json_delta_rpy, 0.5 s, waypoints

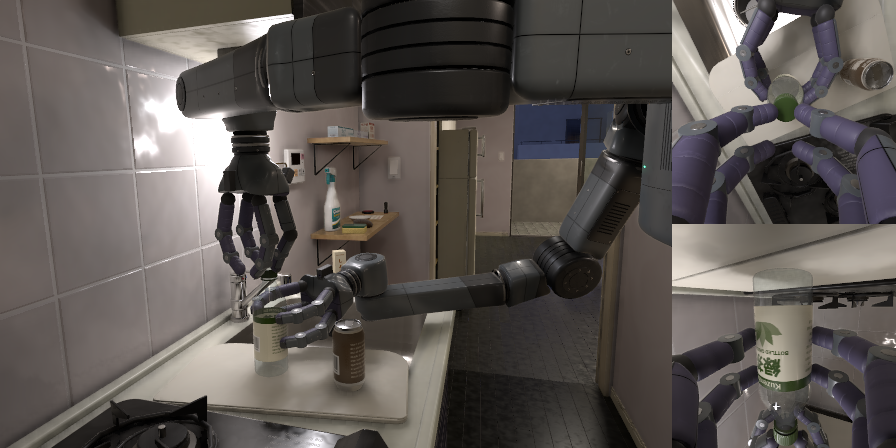R 695 69 92, 40 91 -13, -92 40 0, 50, tips 22 -34 175, 22 35 175, -22 35 176, -22 -34 175. L 705 92 204, 0 -1 -100, -95 31 0, 15, tips 22 19 175, 22 -16 173, -22 -19 175, -22 19 176. Camera 352 718 376, 32 -93 -15, -95 -32 -3

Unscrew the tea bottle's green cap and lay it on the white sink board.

{"right": {"position": {"x": 0.5, "y": 0.2, "z": -0.1}, "rotation": {"roll": 0.1, "pitch": 0.1, "yaw": 0.0}, "grip": 0.23, "thumb": {"thumb_x": 0.0, "thumb_y": 7.6, "thumb_z": -1.8}, "index": {"index_x": 0.0, "index_y": -12.9, "index_z": -3.0}, "middle": {"middle_x": 0.0, "middle_y": -12.1, "middle_z": -2.4}, "ring": {"ring_x": 0.0, "ring_y": 13.6, "ring_z": -3.5}}, "left": {"position": {"x": -0.9, "y": 0.3, "z": -10.1}, "rotation": {"roll": 0.7, "pitch": 0.2, "yaw": 0.0}, "thumb": {"thumb_x": 0.0, "thumb_y": -2.0, "thumb_z": 0.0}, "index": {"index_x": 0.0, "index_y": -1.9, "index_z": 2.0}, "middle": {"middle_x": 0.0, "middle_y": 3.1, "middle_z": 0.0}, "ring": {"ring_x": 0.0, "ring_y": -2.5, "ring_z": -0.5}}}
